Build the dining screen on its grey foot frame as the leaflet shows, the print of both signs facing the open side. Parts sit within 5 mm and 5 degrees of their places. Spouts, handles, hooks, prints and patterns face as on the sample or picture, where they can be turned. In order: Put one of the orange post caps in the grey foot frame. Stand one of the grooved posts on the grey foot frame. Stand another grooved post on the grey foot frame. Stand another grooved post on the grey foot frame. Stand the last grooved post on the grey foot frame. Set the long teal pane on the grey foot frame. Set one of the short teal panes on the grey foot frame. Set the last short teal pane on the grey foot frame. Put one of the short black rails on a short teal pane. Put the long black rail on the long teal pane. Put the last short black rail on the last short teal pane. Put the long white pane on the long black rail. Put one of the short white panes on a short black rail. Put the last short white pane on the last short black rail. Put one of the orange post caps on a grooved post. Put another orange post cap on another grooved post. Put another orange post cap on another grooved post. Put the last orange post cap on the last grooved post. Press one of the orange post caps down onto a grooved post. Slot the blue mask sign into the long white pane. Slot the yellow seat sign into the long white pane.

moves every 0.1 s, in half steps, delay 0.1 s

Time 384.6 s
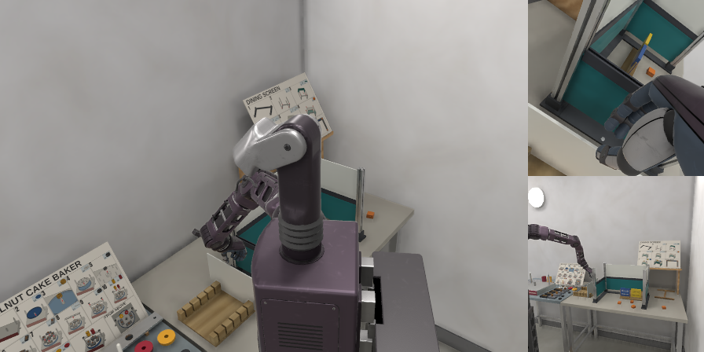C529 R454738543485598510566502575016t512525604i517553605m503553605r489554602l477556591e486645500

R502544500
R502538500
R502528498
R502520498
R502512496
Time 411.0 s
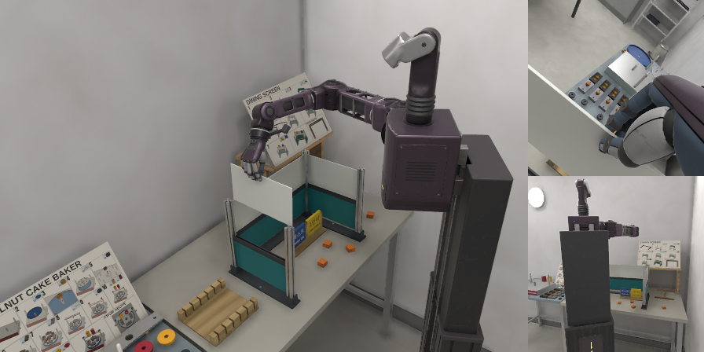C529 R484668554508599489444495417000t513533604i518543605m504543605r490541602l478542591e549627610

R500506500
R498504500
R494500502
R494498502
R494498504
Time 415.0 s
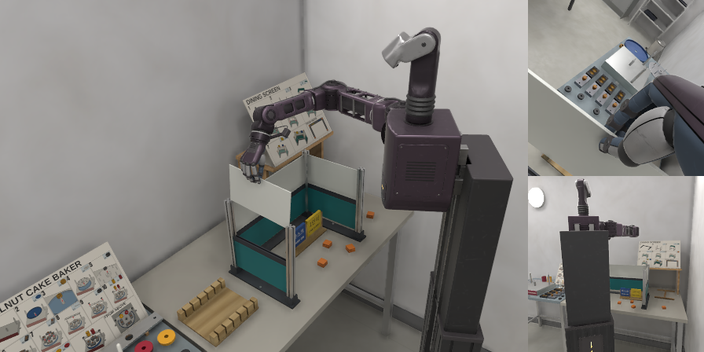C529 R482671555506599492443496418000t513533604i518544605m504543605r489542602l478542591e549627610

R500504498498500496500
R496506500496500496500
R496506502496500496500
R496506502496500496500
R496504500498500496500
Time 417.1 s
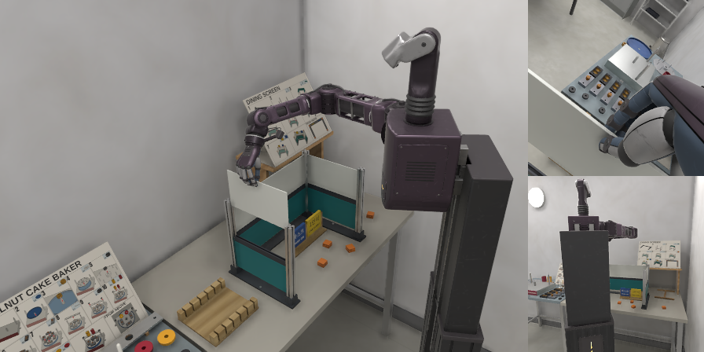C529 R480674557512598488442497419000t513533604i518544605m504543605r489542602l478542591e547629609

R496510494
R495510492500500498500
R495510492
R498514494
R500520498
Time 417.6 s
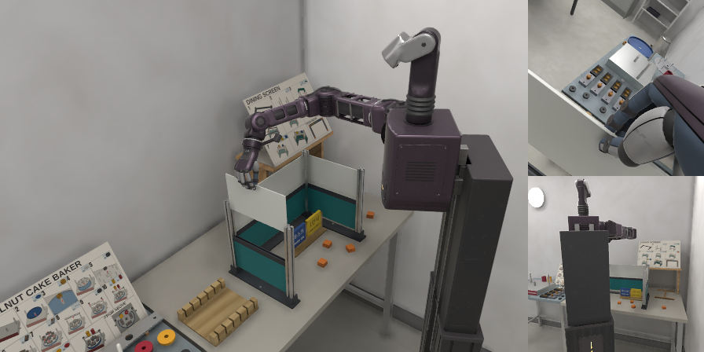C529 R478677556513598488442498419000t513533604i518544605m504543605r489542602l478542591e545631607

R504522502
R506524504
R508524505
R508528505
R504534502
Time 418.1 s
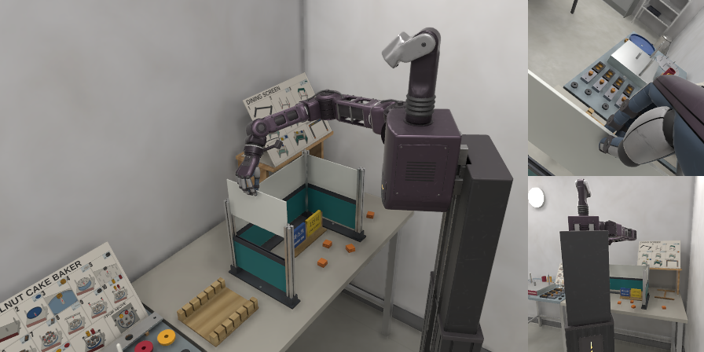C529 R479684557513598488442498419000t513533604i518543605m504543605r489542602l478542591e545634607

R502544498
R500552494e495520492
R500556494e497520492
R500556494
R500554494
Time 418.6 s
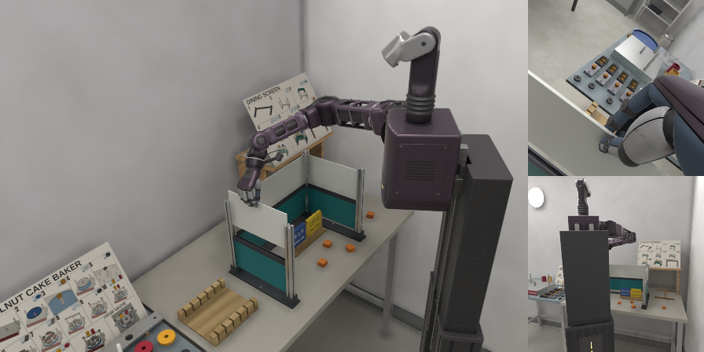C529 R478696557513598487442498419000t513533604i518543605m504543605r489542602l478542591e545639606

R500544496
R500532496
R502516496
hold
hold
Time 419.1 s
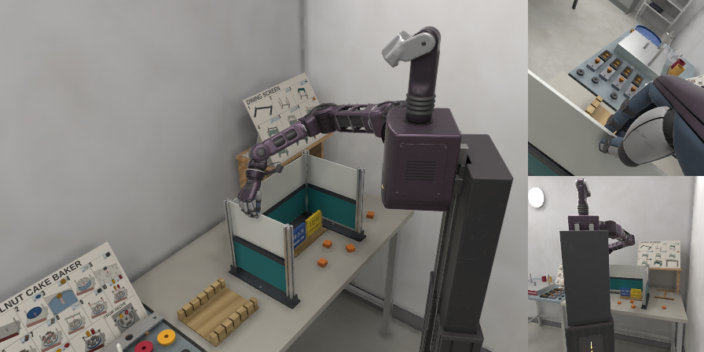C529 R478705557513598487442498419000t513533604i518543605m504543605r489542602l478542591e544644604

hold
hold
hold
R502496498
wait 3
R502500498
R502502498t501527485r500498499
R502504496
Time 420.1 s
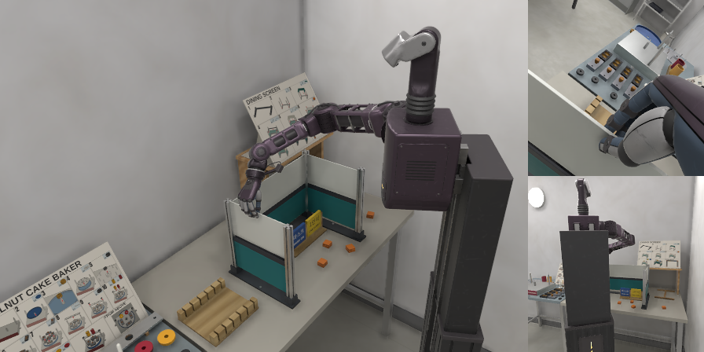C529 R478705557513598488442498419000t513533604i518543605m504543605r489542602l478542591e544644604

R502506496502502500500
R502508496
R502508498
R502508498
R502508498
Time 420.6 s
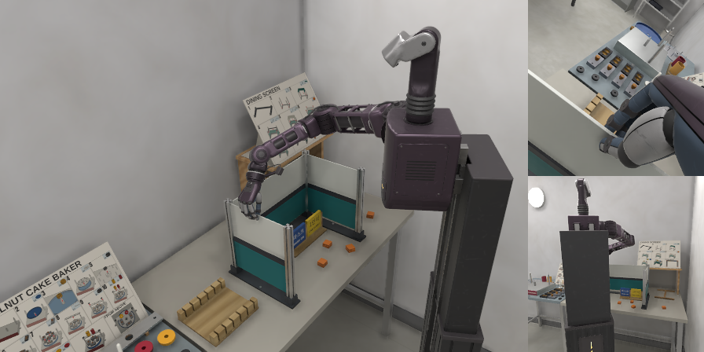C529 R478707557513598488441498419000t513533604i518544605m504543605r489543602l478542591e544645604

R504508496
R504506496
R502504498502502500500
hold
R502498498500500500500
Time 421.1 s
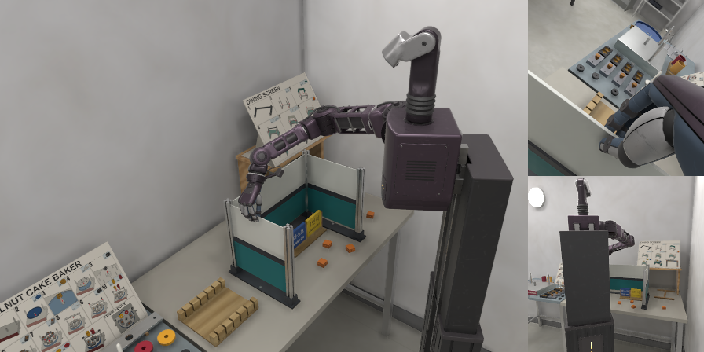C529 R478708557513598488440499420000t513533604i518543605m504543604r489543602l477542591e543646603

hold
hold
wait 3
Rt500524488i498482490
Rt500512496i499492496m500498499r500499500
Rt500499500i500501500m500501500r500501500
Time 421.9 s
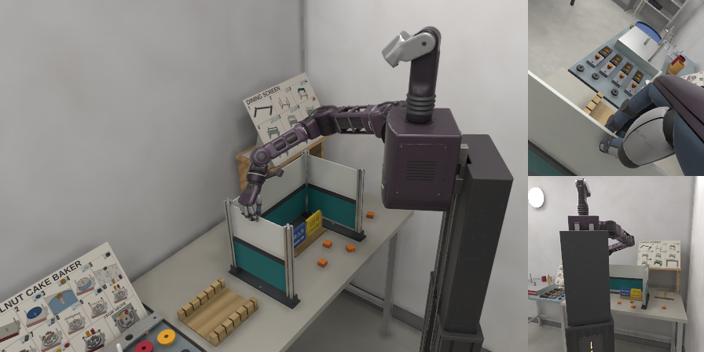C529 R478708557513598488441498420000t513533604i518543605m504543604r489543602l477542591e544646603

Rt500498500i500503500m500503500r500503500l500503500
Rt500496500i500504500m500505500r500505500l499505500
Rt500494500i500507500m500507500r500509500l499510500
Rt500495500
Rt500498500l500507501
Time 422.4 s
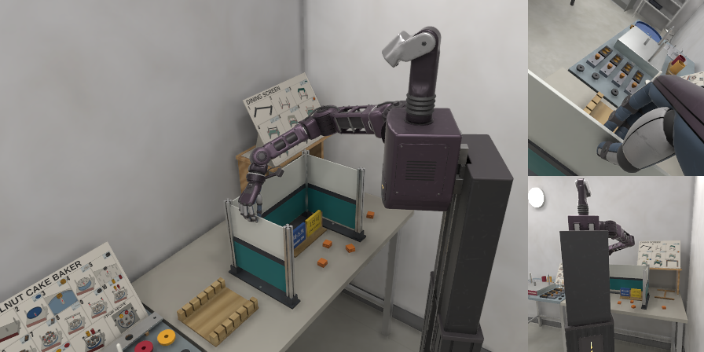C529 R478708557513598488441498420010t513527604i518550605m503550605r489550602l477550591e544646603

hold
Rr501501500
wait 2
R502486498t500491500i500509500m500510500r500509500l501508500
R504470498t500486500i500514500m500513500r500512500l499513500
R517448507502508500500t500488500m500512500r500511500l500512499
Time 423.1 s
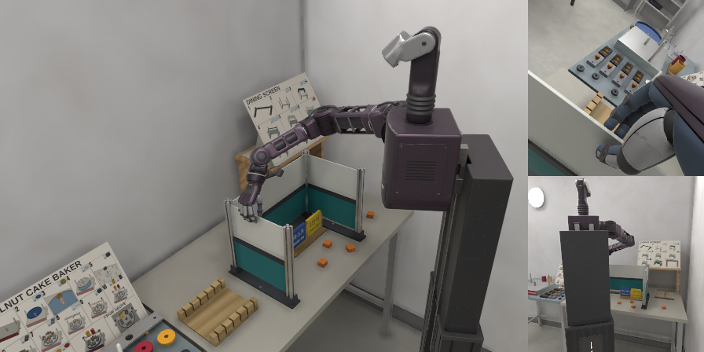C529 R478708557513598488441498420017t513524604i518554605m503554605r490555602l477556592e544645603

R532436520504516500500r500506500
R551448534504528500500
R564472545504536500500
R566504545504540500500
R561526543504542500500
